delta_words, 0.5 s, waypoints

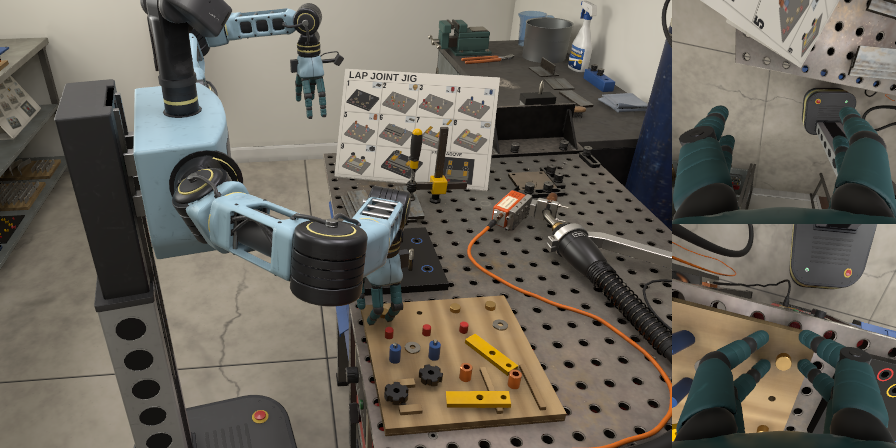R 66 738 881, -8 100 -3, -35 0 94, 30, tips 19 -23 131, 19 23 131, -19 23 131, -19 -24 131. L -74 570 1525, 0 100 0, 27 0 -96, 112, tips 19 66 131, 19 -66 131, -19 -66 131, -19 66 131. Base. Camera 777, -1 53 85, 100 1 0

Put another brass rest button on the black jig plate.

R down 6 tipaway 0 close 9t500505500i500495500m500495500r500505500 L right 0 tipaway 0 B500500500
